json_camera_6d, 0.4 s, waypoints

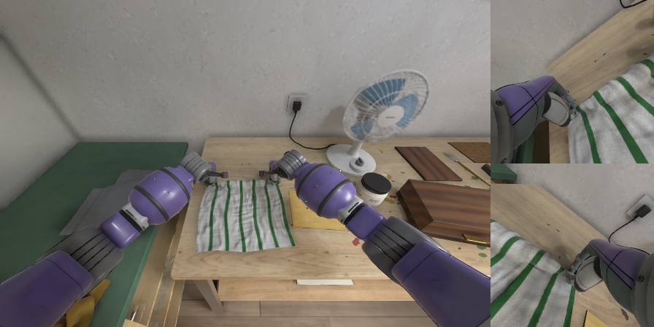R 111 74 734, -1 73 69, -4 -69 72, 0, tips 15 42 122, 19 56 125, 4 56 123, -12 53 122. L -129 81 725, 0 72 69, 4 69 -72, 0, tips 18 -47 121, 22 -58 125, 4 -52 123, -12 -53 122. Base. Head 0 43. Camera 721, 0 -73 -68
{"right": {"position": [0.111, 0.074, 0.734], "rotation": [-0.999, 0.021, -0.035, -0.040, -0.688, 0.725], "gripper": 0.000, "thumb": [0.015, 0.042, 0.122], "index": [0.019, 0.056, 0.125], "middle": [0.004, 0.056, 0.123], "ring": [-0.012, 0.053, 0.122]}, "left": {"position": [-0.129, 0.081, 0.725], "rotation": [0.999, -0.029, 0.026, 0.039, 0.688, -0.724], "gripper": 0.000, "thumb": [0.018, -0.047, 0.121], "index": [0.022, -0.058, 0.125], "middle": [0.004, -0.052, 0.123], "ring": [-0.012, -0.053, 0.122]}, "base": [0.000, 0.000, 0.000], "head": [0.002, 0.752]}

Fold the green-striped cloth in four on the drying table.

{"right": {"position": [0.113, 0.078, 0.737], "rotation": [-0.999, 0.023, -0.032, -0.038, -0.682, 0.730], "gripper": 0.000, "thumb": [0.019, 0.068, 0.109], "index": [0.020, 0.038, 0.118], "middle": [0.005, 0.049, 0.121], "ring": [-0.012, 0.052, 0.122]}, "left": {"position": [-0.129, 0.085, 0.727], "rotation": [0.999, -0.025, 0.030, 0.039, 0.681, -0.731], "gripper": 0.000, "thumb": [0.019, -0.067, 0.110], "index": [0.020, -0.039, 0.117], "middle": [0.004, -0.048, 0.121], "ring": [-0.012, -0.052, 0.122]}, "base": [0.000, 0.000, 0.000], "head": [0.002, 0.753]}
